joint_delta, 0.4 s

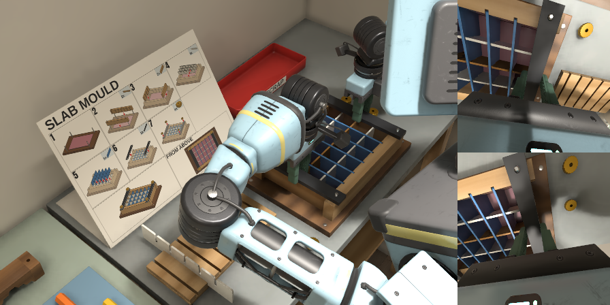R joints 131 41 -83 106 99 -100 -122, 497 -183 80, 0 0 -100, 14 -99 0, 27. L joints 137 25 -89 106 -76 92 89, 460 68 80, 0 -1 -100, -14 99 -1, 27. Torso joints 316. Base. Camera -92 717 971, 55 -46 -70, -66 -75 -2

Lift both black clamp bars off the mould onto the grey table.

R519494516485519476498473 L519496517485522521494473 B500500500
